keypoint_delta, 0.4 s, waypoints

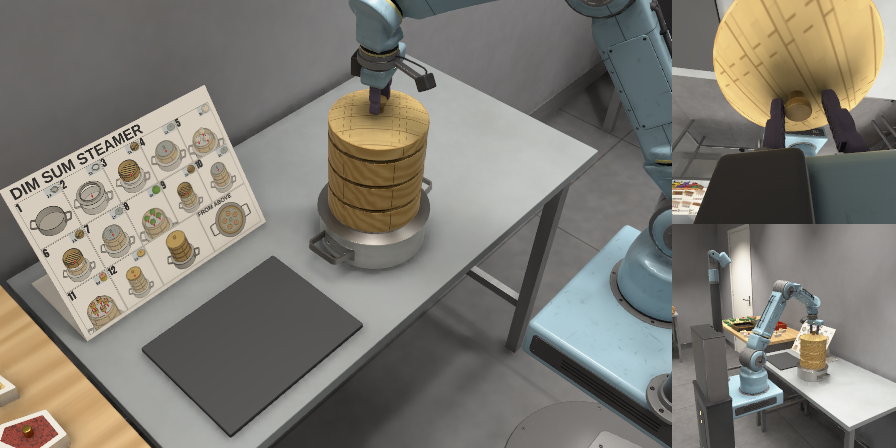R 73 764 1059, 0 100 0, 41 0 91, 38. Base. Camera 1085, 0 70 71, 100 -1 0

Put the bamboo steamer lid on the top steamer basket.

R510447494487501469513501529 B500500500
